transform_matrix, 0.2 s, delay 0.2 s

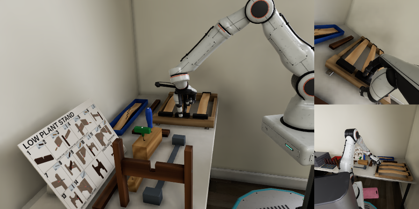R 502 -363 85, -3 -4 -100, -39 -92 5, 36, tips 21 38 176, 33 95 177, 9 94 177, -14 57 93, -31 56 82. Camera 761 832 614, -10 -93 -36, -99 12 -5
matrix: 0.920 -0.390 -0.029 0.502 -0.391 -0.919 -0.041 -0.363 -0.011 0.049 -0.999 0.085; gripper: 0.036; thumb: 0.021 0.038 0.176; index: 0.033 0.095 0.177; middle: 0.009 0.094 0.177; ring: -0.014 0.057 0.093; little: -0.031 0.056 0.082

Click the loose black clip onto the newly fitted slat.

matrix: 0.922 -0.386 -0.028 0.500 -0.387 -0.922 -0.028 -0.361 -0.015 0.036 -0.999 0.068; index: 0.033 0.095 0.178; middle: 0.009 0.096 0.178; little: -0.030 0.055 0.085
